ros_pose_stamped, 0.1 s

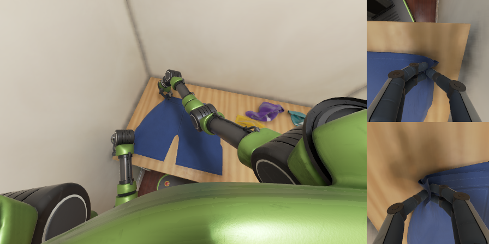R 703 -15 860, 0 0 -100, -51 -86 0, 1, tips 0 -8 145, 12 11 146, -12 10 146. L 384 269 864, 0 0 -100, 50 87 0, 0, tips 0 4 145, 12 -8 146, -12 -9 146. Base. Head -12 64. Camera 95 -12 1662, 43 -9 -90, -21 -98 0
right_pose: {position: {x: 0.7032, y: -0.0145, z: 0.8595}, orientation: {x: -0.965, y: 0.264, z: 0.000, w: 0.000}}
right_gripper: {position: 0.0013}
right_thumb: {thumb_x: 0.0000, thumb_y: -0.0077, thumb_z: 0.1449}
right_index: {index_x: 0.0115, index_y: 0.0113, index_z: 0.1464}
right_middle: {middle_x: -0.0115, middle_y: 0.0101, middle_z: 0.1464}
left_pose: {position: {x: 0.3837, y: 0.2690, z: 0.8636}, orientation: {x: 0.258, y: 0.966, z: 0.000, w: 0.001}}
left_gripper: {position: 0.0000}
left_thumb: {thumb_x: 0.0000, thumb_y: 0.0040, thumb_z: 0.1451}
left_index: {index_x: 0.0115, index_y: -0.0081, index_z: 0.1461}
left_middle: {middle_x: -0.0115, middle_y: -0.0088, middle_z: 0.1463}
base: {forward: 0.0000, left: 0.0000, turn_left: 0.000}
head: {pan: -0.211, tilt: 1.116}

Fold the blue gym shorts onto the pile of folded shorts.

right_pose: {position: {x: 0.7000, y: -0.0210, z: 0.8846}, orientation: {x: -0.964, y: 0.264, z: -0.012, w: 0.014}}
right_gripper: {position: 0.0000}
right_thumb: {thumb_x: 0.0000, thumb_y: 0.0211, thumb_z: 0.1270}
right_index: {index_x: 0.0115, index_y: -0.0123, index_z: 0.1346}
right_middle: {middle_x: -0.0115, middle_y: -0.0138, middle_z: 0.1345}
left_pose: {position: {x: 0.3785, y: 0.2586, z: 0.8960}, orientation: {x: 0.258, y: 0.966, z: 0.009, w: 0.013}}
left_thumb: {thumb_x: 0.0000, thumb_y: -0.0250, thumb_z: 0.1253}
left_index: {index_x: 0.0115, index_y: 0.0152, index_z: 0.1340}
left_middle: {middle_x: -0.0115, middle_y: 0.0146, middle_z: 0.1343}
